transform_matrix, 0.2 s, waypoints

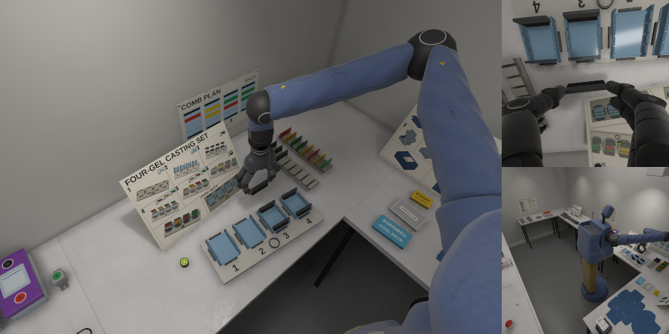R 699 -248 138, 0 -6 -100, 12 99 -6, 75, tips 0 -46 177, 15 45 179, -15 57 178. Base. Camera 196 169 1001, 51 -38 -77, -55 -83 5
matrix: -0.993 0.116 -0.005 0.699 0.116 0.992 -0.058 -0.248 -0.002 -0.058 -0.998 0.138; gripper: 0.075; thumb: 0.000 -0.046 0.177; index: 0.015 0.045 0.179; middle: -0.015 0.057 0.178
base: 0.000 0.000 0.000

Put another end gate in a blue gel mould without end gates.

matrix: -0.993 0.117 -0.011 0.655 0.117 0.992 -0.054 -0.155 0.004 -0.055 -0.998 0.132; gripper: 0.060; thumb: 0.000 -0.036 0.176; index: 0.015 0.031 0.177; middle: -0.015 0.058 0.178
